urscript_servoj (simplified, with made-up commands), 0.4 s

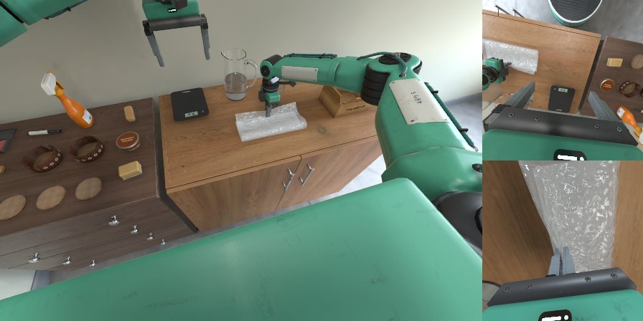R joints 84 37 -104 65 96 -77 -60, 698 -320 838, -11 0 -99, -99 3 11, 3. L joints 107 11 -89 73 -76 99 -116, 634 -17 1171, 0 0 -100, 0 100 0, 110. Torso joints 647. Camera 124 -22 1424, 52 -15 -84, -28 -96 0
right: servoj([1.4584, 0.6380, -1.8156, 1.1426, 1.6713, -1.3451, -1.0469])
right: rq_move(247)
left: servoj([1.8612, 0.1843, -1.5468, 1.2780, -1.3214, 1.7237, -2.0241])
left: rq_move(0)
set_torso([0.647])

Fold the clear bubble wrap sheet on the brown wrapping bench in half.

right: servoj([1.4379, 0.6045, -1.8080, 1.0722, 1.6710, -1.3381, -1.0807])
right: rq_move(242)
